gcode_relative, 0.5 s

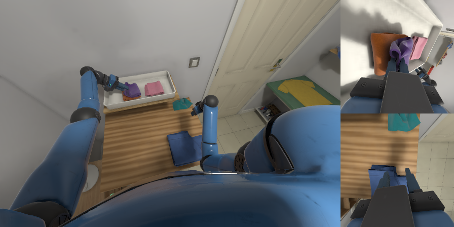R 491 -313 1064, 34 6 -94, 17 -98 0, 45. L 740 135 1179, 5 -68 -73, 0 -73 68, 12. Base. Camera 98 -18 1749, 53 -14 -84, -26 -97 0

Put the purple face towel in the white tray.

T2 G91 G1 X0.2 Y1.3 Z-1.1 A-0.2 B0.1 C0.0 S7.4
